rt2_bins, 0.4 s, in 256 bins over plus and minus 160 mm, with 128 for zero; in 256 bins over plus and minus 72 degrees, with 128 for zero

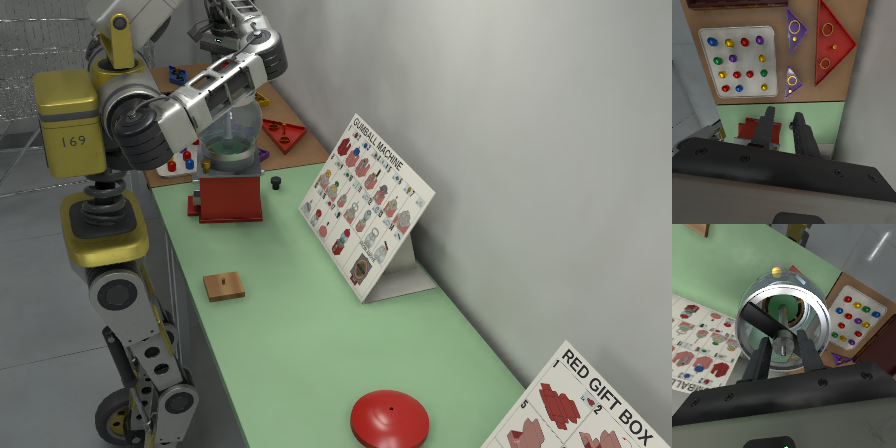R 303 177 357, 0 1 -100, -62 78 1, 36. L 420 446 317, 0 0 -100, 97 -26 0, 26. Base. Camera -103 -1436 1024, 34 77 -54, 93 -38 5

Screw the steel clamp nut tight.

0 128 128 128 127 127 185 171 128 128 128 128 128 128 194 128 128 128
